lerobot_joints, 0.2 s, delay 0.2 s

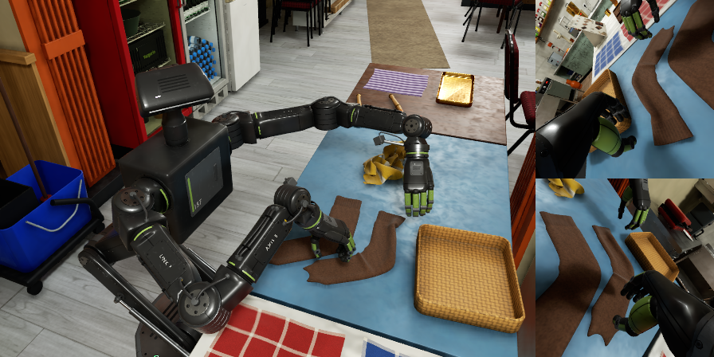R joints 76 26 -59 107 63 -88 34, 480 -18 868, -1 -1 -100, 79 62 -2, 40, tips 15 20 124, 21 74 125, 4 75 125, -12 75 122, -28 77 109. L joints 98 37 -89 53 120 -75 -65, 626 239 879, 14 4 -99, -23 97 1, 36, tips 15 -21 124, 21 -72 125, 4 -72 125, -12 -73 122, -27 -75 109. Torso joints 235. Base. Camera 725 -786 1661, -39 72 -58, 89 46 -3
{"right_j1.pos": 76.3, "right_j2.pos": 26.0, "right_j3.pos": -59.0, "right_j4.pos": 107.2, "right_j5.pos": 63.1, "right_j6.pos": -87.5, "right_j7.pos": 33.5, "right_grip.pos": 41, "right_thumb_x.pos": 15.0, "right_thumb_y.pos": 19.7, "right_thumb_z.pos": 124.1, "right_index_x.pos": 21.0, "right_index_y.pos": 74.2, "right_index_z.pos": 125.2, "right_middle_x.pos": 4.1, "right_middle_y.pos": 74.7, "right_middle_z.pos": 125.3, "right_ring_x.pos": -12.4, "right_ring_y.pos": 75.3, "right_ring_z.pos": 121.8, "right_little_x.pos": -27.6, "right_little_y.pos": 76.8, "right_little_z.pos": 109.5, "left_j1.pos": 98.3, "left_j2.pos": 37.1, "left_j3.pos": -88.8, "left_j4.pos": 52.7, "left_j5.pos": 120.0, "left_j6.pos": -74.6, "left_j7.pos": -65.3, "left_grip.pos": 37, "left_thumb_x.pos": 14.7, "left_thumb_y.pos": -21.3, "left_thumb_z.pos": 124.3, "left_index_x.pos": 21.1, "left_index_y.pos": -72.2, "left_index_z.pos": 125.3, "left_middle_x.pos": 4.3, "left_middle_y.pos": -72.4, "left_middle_z.pos": 124.9, "left_ring_x.pos": -12.3, "left_ring_y.pos": -73.0, "left_ring_z.pos": 121.6, "left_little_x.pos": -27.4, "left_little_y.pos": -74.9, "left_little_z.pos": 109.4, "t1.pos": 234.6, "forward.pos": 0.0, "left.pos": 0.0, "turn_left.pos": 0.0}

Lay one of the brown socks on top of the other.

{"right_j1.pos": 76.5, "right_j2.pos": 25.9, "right_j3.pos": -59.0, "right_j4.pos": 107.0, "right_j5.pos": 63.2, "right_j6.pos": -87.6, "right_j7.pos": 33.5, "right_grip.pos": 42, "right_thumb_x.pos": 15.1, "right_thumb_y.pos": 19.4, "right_thumb_z.pos": 124.1, "right_index_x.pos": 20.9, "right_index_y.pos": 74.3, "right_index_z.pos": 125.2, "right_middle_x.pos": 4.1, "right_middle_y.pos": 74.6, "right_middle_z.pos": 125.4, "right_ring_x.pos": -12.5, "right_ring_y.pos": 74.5, "right_ring_z.pos": 121.7, "right_little_x.pos": -27.6, "right_little_y.pos": 77.4, "right_little_z.pos": 109.6, "left_j1.pos": 99.4, "left_j2.pos": 44.6, "left_j3.pos": -92.1, "left_j4.pos": 65.0, "left_j5.pos": 122.0, "left_j6.pos": -74.7, "left_j7.pos": -53.6, "left_grip.pos": 38, "left_thumb_x.pos": 14.7, "left_thumb_y.pos": -21.4, "left_thumb_z.pos": 124.3, "left_index_x.pos": 21.1, "left_index_y.pos": -72.9, "left_index_z.pos": 125.2, "left_middle_x.pos": 3.4, "left_middle_y.pos": -71.6, "left_middle_z.pos": 124.7, "left_ring_x.pos": -12.2, "left_ring_y.pos": -72.8, "left_ring_z.pos": 121.6, "left_little_x.pos": -27.3, "left_little_y.pos": -75.1, "left_little_z.pos": 109.4, "t1.pos": 233.4, "forward.pos": 0.0, "left.pos": 0.2, "turn_left.pos": 0.0}
